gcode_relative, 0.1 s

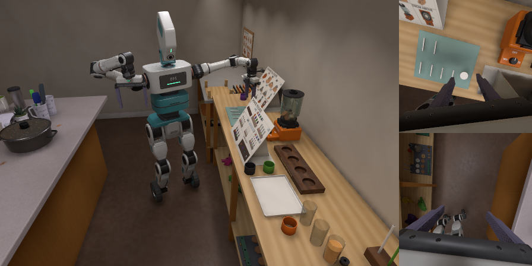R 430 -360 362, 0 0 -100, -42 -91 0, 128. L 395 491 208, 0 0 -100, 100 -5 0, 66. Base. Camera 1722 -625 932, -76 40 -51, 47 88 -2

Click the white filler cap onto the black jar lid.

T2 G91 G1 X-3.9 Y-10.9 Z-20.2
